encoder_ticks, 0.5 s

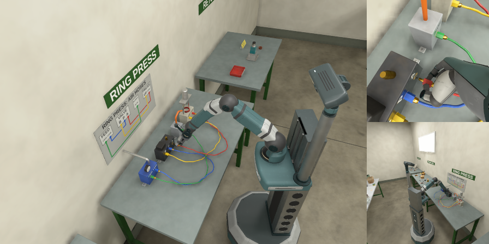R joints 23 48 96 14 105, 644 -218 45, 63 36 -68, -27 -72 -64, 4, tips 17 33 107, 18 57 108, 6 45 61. Torso joints 661. Base. Camera 453 1008 1473, 7 -71 -70, -100 -4 -7
2311,2598,3143,2202,3242,4,17,33,107,18,57,108,6,45,61,661,0,0,2048

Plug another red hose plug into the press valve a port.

2313,2607,3124,2212,3240,0,17,39,102,22,43,99,6,45,61,661,0,0,2048
